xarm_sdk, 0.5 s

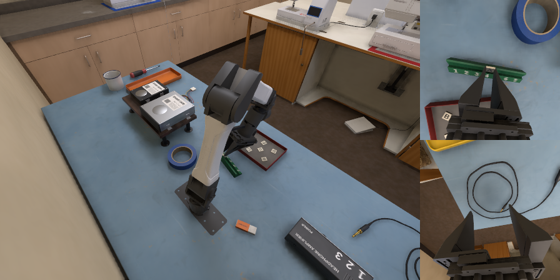R 398 -296 917, -5 2 -100, 1 100 2, 75. L 254 382 846, -44 10 -89, 19 98 1, 17. Camera -108 59 1444, 45 50 -74, 75 -66 0
right.set_servo_cartesian([398.0, -296.4, 916.5, 178.9, -2.7, 179.2])
right.set_gripper_position(850)
left.set_servo_cartesian([254.1, 382.3, 845.8, 179.2, -26.9, 169.3])
left.set_gripper_position(192)

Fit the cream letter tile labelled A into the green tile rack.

left.set_servo_cartesian([257.4, 380.6, 829.4, 179.0, -28.4, 168.8])
left.set_gripper_position(172)
